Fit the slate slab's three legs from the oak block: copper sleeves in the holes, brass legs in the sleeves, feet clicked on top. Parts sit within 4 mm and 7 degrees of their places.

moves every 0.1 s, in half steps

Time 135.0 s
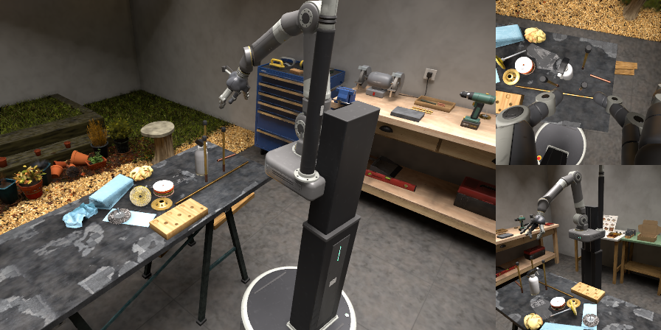C531 R475650655459587527554499584049t500462676i530623659m500535678r470625657e557539570

hold
R500500500500502500500
hold
hold
hold
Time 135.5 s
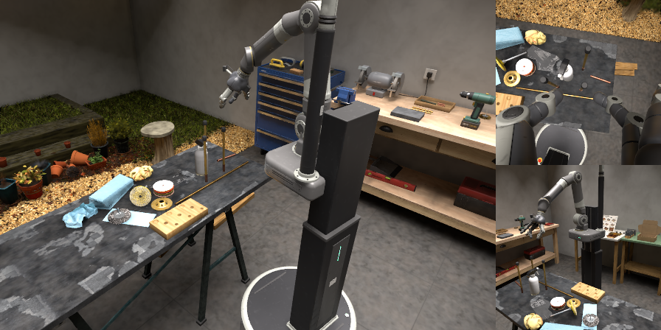C531 R476649655458587528555500583049t500462676i530623659m500535678r470625657e557539569

hold
hold
hold
hold
hold
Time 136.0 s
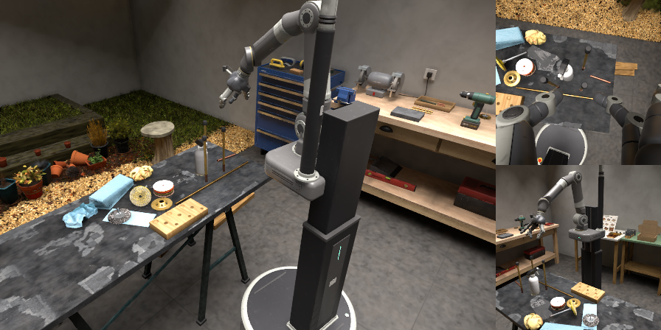C531 R476649655458587528555500583049t500462676i530623659m500535678r470625657e557539569

hold
hold
hold
hold
hold
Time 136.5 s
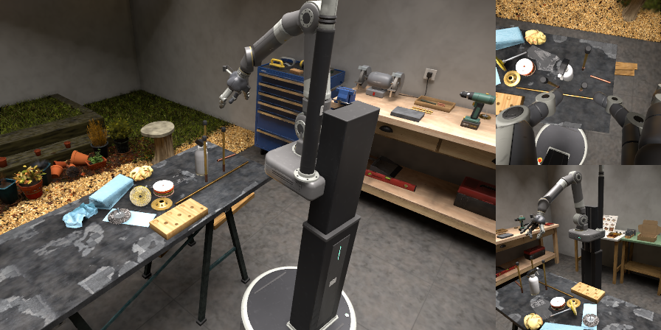C531 R476649655458587528555500583049t500462676i530623659m500535678r470625657e557539569

done
